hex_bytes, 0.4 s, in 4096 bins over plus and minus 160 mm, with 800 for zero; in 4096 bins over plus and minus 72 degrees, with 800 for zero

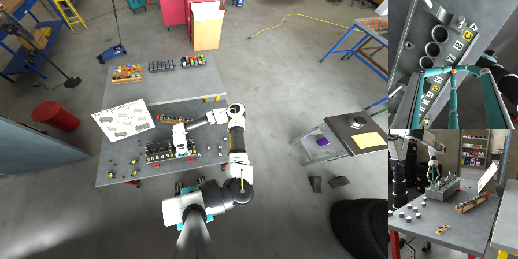R -89 1013 299, 0 100 0, 18 0 -98, 10, tips 0 -10 199, 10 6 199, -10 6 199. Base. Camera 1139, 0 89 46, 100 0 0

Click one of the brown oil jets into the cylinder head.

8026D85A3800800800FFF800800800800800800800800800800800800
